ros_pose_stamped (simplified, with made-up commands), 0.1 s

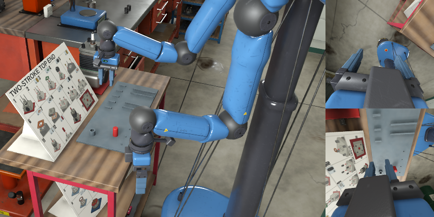R 529 -134 971, 2 0 -100, -100 7 -2, 31. L 347 347 940, 0 0 -100, 17 -99 0, 94. Base. Camera 309 1145 1775, -1 -81 -58, -100 -4 8
right_pose: {position: {x: 0.5289, y: -0.1341, z: 0.9715}, orientation: {x: -0.683, y: 0.730, z: -0.007, w: 0.005}}
right_gripper: {position: 0.0311}
left_pose: {position: {x: 0.3475, y: 0.3471, z: 0.9401}, orientation: {x: -0.996, y: -0.086, z: 0.001, w: 0.001}}
left_gripper: {position: 0.0940}
base: {forward: 0.0000, left: 0.0000, turn_left: 0.000}

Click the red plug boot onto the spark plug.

right_pose: {position: {x: 0.5099, y: -0.0905, z: 0.9484}, orientation: {x: -0.715, y: 0.700, z: 0.000, w: 0.000}}
left_pose: {position: {x: 0.3475, y: 0.3470, z: 0.9401}, orientation: {x: -0.996, y: -0.086, z: 0.001, w: 0.000}}
base: {forward: 0.0000, left: 0.0001, turn_left: 0.000}
